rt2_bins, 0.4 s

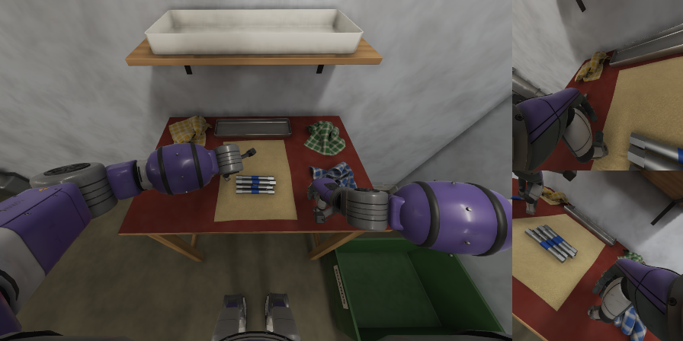R 333 -185 63, 0 1 -100, 99 10 0, 24, tips 15 27 125, 21 66 125, 4 66 125, -13 66 121. L 459 131 35, 0 -1 -100, -72 -69 0, 11, tips 18 -28 106, 17 -66 108, 6 -43 74, -10 -40 66. Base. Head 0 54. Camera 98 0 567, 58 0 -81, 0 -100 0

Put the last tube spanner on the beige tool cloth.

0 128 128 128 128 128 128 191 128 128 128 128 128 128 128 128 128 128 128 128 137 161 127 128 128 181 224 128 128 128 128 128 128 128 128 128 128 128 128 128 128 128 128 128
